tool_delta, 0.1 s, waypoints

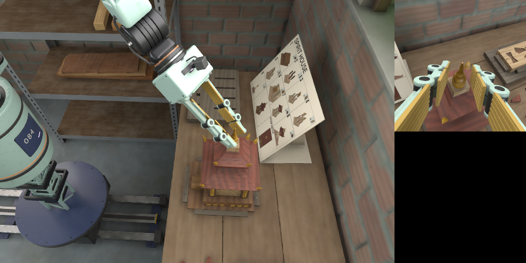R 81 624 448, 63 66 -41, -55 1 -83, 40. Camera 941, -2 81 59, 100 2 0

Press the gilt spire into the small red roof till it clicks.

R505500474500499499500
